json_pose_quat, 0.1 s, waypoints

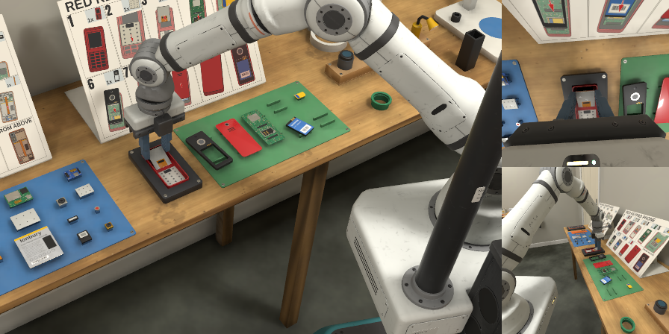R 361 562 836, 2 1 -100, 36 -93 0, 36. Camera -704 681 1886, 67 -20 -72, -23 -97 6
{"arm": {"position": [0.361, 0.562, 0.836], "rotation": [0.001, -0.983, -0.182, -0.011], "gripper": 0.036}}

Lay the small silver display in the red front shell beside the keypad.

{"arm": {"position": [0.361, 0.561, 0.835], "rotation": [0.003, -0.983, -0.183, -0.008], "gripper": 0.042}}
